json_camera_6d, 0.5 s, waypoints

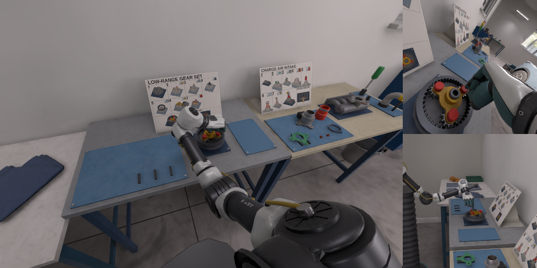R 78 -20 801, 21 53 82, 88 -48 8, 0, tips 21 44 80, 18 47 124, 6 44 74, -10 40 66, -22 39 60. Base. Head -33 43. Camera 640, 0 -72 -69
{"arm": {"position": [0.078, -0.020, 0.801], "rotation": [-0.435, -0.703, 0.563, 0.876, -0.476, 0.082], "gripper": 0.000, "thumb": [0.021, 0.044, 0.080], "index": [0.018, 0.047, 0.124], "middle": [0.006, 0.044, 0.074], "ring": [-0.010, 0.040, 0.066], "little": [-0.022, 0.039, 0.060]}, "base": [0.000, 0.000, 0.000], "head": [-0.575, 0.752]}

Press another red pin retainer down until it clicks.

{"arm": {"position": [0.079, -0.009, 0.812], "rotation": [-0.435, -0.703, 0.563, 0.875, -0.477, 0.081], "gripper": 0.000, "thumb": [0.021, 0.044, 0.080], "index": [0.018, 0.047, 0.125], "middle": [0.006, 0.043, 0.075], "ring": [-0.010, 0.040, 0.066], "little": [-0.022, 0.038, 0.060]}, "base": [0.000, 0.000, 0.000], "head": [-0.574, 0.752]}
